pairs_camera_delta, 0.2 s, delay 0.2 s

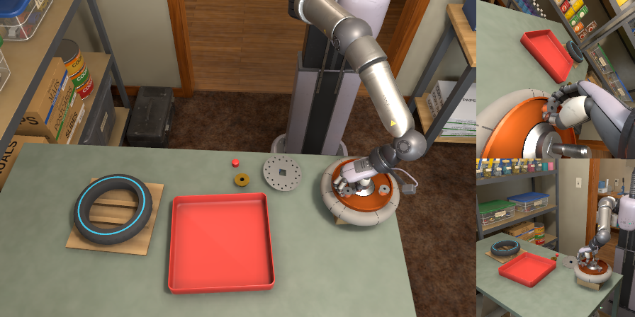R 284 83 998, 0 58 81, -100 0 0, 17, tips 13 25 104, 20 55 105, 5 55 105, -8 34 51. Base. Camera 984, 0 -58 -81

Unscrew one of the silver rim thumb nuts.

position x=-1 y=-1 z=+0 rotation rx=-0.2 ry=-24.6 rz=-34.2 grip=-15 thumb thumb_x=+1 thumb_y=+13 thumb_z=-4 index index_x=-1 index_y=-8 index_z=-2 middle middle_x=+0 middle_y=-7 middle_z=-3 ring ring_x=+0 ring_y=+0 ring_z=-2
